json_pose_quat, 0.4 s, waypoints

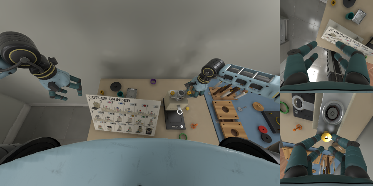R 428 -331 953, 1 -5 -100, 97 25 0, 22, tips 19 -19 131, 19 19 132, -19 13 131, -19 -14 131. L 332 297 1125, 0 0 -100, 35 -94 0, 44, tips 19 30 131, 19 -30 131, -19 -31 131, -19 30 131. Base. Head 0 62. Camera 117 0 1523, 47 0 -88, 0 -100 0
{"right": {"position": [0.428, -0.331, 0.953], "rotation": [0.019, 0.611, 0.791, -0.015], "gripper": 0.022, "thumb": [0.019, -0.019, 0.131], "index": [0.019, 0.019, 0.132], "middle": [-0.019, 0.013, 0.131], "ring": [-0.019, -0.014, 0.131]}, "left": {"position": [0.332, 0.297, 1.125], "rotation": [0.000, 0.984, 0.176, -0.001], "gripper": 0.044, "thumb": [0.019, 0.030, 0.131], "index": [0.019, -0.030, 0.131], "middle": [-0.019, -0.031, 0.131], "ring": [-0.019, 0.030, 0.131]}, "base": [0.000, 0.000, 0.000], "head": [-0.001, 1.080]}

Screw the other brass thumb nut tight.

{"right": {"rotation": [0.020, 0.613, 0.790, -0.014], "gripper": 0.004, "thumb": [0.019, -0.006, 0.127], "index": [0.019, -0.001, 0.124], "middle": [-0.019, 0.000, 0.125], "ring": [-0.019, -0.001, 0.125]}, "left": {"gripper": 0.045, "thumb": [0.019, 0.031, 0.131], "index": [0.019, -0.031, 0.131], "ring": [-0.019, 0.031, 0.131]}, "head": [-0.003, 1.080]}
